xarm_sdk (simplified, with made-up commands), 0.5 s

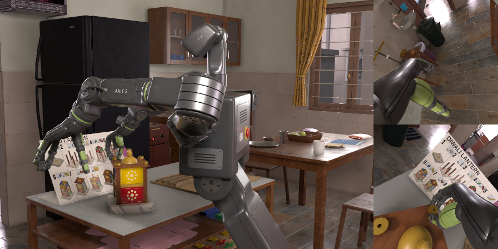R 529 -284 209, 0 1 -100, 99 -14 0, 16, tips 15 31 124, 24 63 125, 7 61 125, -10 42 56, -22 41 51. L 314 398 327, 1 0 -100, -100 0 -1, 96, tips 15 12 123, 21 -106 124, 4 -106 125, -13 -107 122, -28 -104 102. Base. Camera -313 1326 574, 31 -94 -12, -95 -31 1
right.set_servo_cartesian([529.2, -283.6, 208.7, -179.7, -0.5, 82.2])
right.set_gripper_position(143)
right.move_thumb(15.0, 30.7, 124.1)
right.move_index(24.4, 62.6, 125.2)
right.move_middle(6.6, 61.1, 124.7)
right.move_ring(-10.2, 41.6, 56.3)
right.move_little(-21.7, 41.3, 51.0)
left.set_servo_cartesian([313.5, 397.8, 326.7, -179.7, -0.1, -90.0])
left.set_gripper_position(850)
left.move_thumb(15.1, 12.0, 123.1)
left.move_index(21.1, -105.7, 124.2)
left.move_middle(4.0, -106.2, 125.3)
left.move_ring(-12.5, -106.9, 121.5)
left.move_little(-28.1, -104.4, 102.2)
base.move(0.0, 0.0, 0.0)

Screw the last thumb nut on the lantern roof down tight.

right.set_servo_cartesian([530.0, -282.3, 210.0, -179.9, -0.3, 18.0])
right.set_gripper_position(11)
right.move_thumb(17.7, 44.6, 120.0)
right.move_index(22.3, 54.8, 123.2)
right.move_middle(6.3, 55.3, 122.1)
right.move_ring(-10.6, 42.8, 55.8)
right.move_little(-21.7, 42.1, 51.1)
left.set_servo_cartesian([313.8, 399.2, 326.2, -179.7, -0.1, -90.0])
base.move(0.0, 0.2, 0.0)
